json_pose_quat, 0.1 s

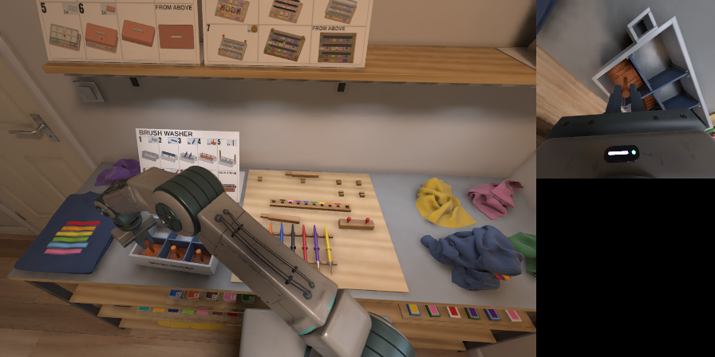R 372 576 91, 0 -1 -100, 82 -58 0, 14. Base. Camera 4 154 801, 69 3 -72, 5 -100 0
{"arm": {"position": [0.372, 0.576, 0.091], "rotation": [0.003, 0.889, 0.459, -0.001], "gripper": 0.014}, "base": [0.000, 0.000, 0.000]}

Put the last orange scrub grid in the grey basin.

{"arm": {"position": [0.373, 0.577, 0.077], "rotation": [0.002, 0.889, 0.459, 0.000], "gripper": 0.000}}
